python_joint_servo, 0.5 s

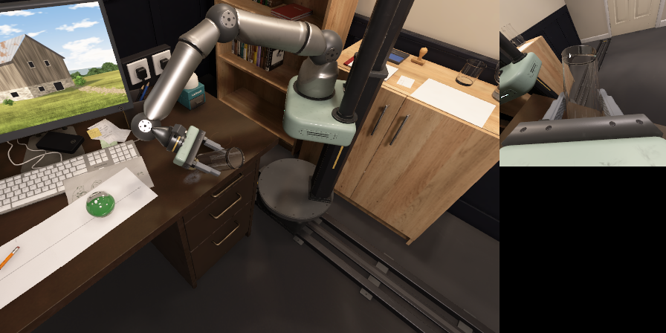R joints -26 69 35 68 14 94 -113, 307 449 822, -90 -2 -44, 12 95 -30, 62. Torso joints 448. Base. Camera 165 989 1418, 7 -67 -74, -98 -17 6
arm.servo_j([-0.452, 1.209, 0.611, 1.183, 0.238, 1.632, -1.972])
arm.gripper.move(0.062)
torso.move(0.448)
base.move(0.000, 0.000, 0.000)

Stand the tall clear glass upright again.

arm.servo_j([-0.538, 1.027, 0.527, 1.326, 0.115, 1.438, -1.840])
arm.gripper.move(0.052)
